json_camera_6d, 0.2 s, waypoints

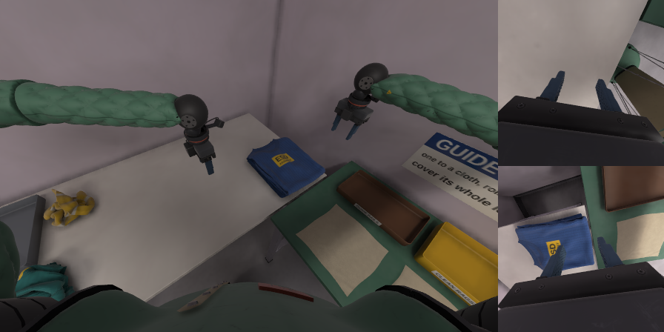R 381 -140 682, -1 65 76, 56 63 -53, 60. L -152 -4 591, 0 65 76, 56 63 -54, 59. Base. Head 0 49. Camera 722, 0 -65 -76
{"right": {"position": [0.381, -0.140, 0.682], "rotation": [0.827, -0.424, 0.368, 0.562, 0.635, -0.530], "gripper": 0.060}, "left": {"position": [-0.152, -0.004, 0.591], "rotation": [0.828, -0.425, 0.366, 0.561, 0.631, -0.536], "gripper": 0.059}, "base": [0.000, 0.000, 0.000], "head": [0.001, 0.849]}

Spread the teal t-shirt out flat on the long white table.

{"right": {"position": [0.379, -0.145, 0.680], "rotation": [0.827, -0.426, 0.366, 0.562, 0.627, -0.539], "gripper": 0.060}, "left": {"position": [-0.163, -0.007, 0.588], "rotation": [0.828, -0.424, 0.368, 0.561, 0.627, -0.541], "gripper": 0.059}, "base": [0.000, 0.000, -0.001], "head": [0.001, 0.849]}
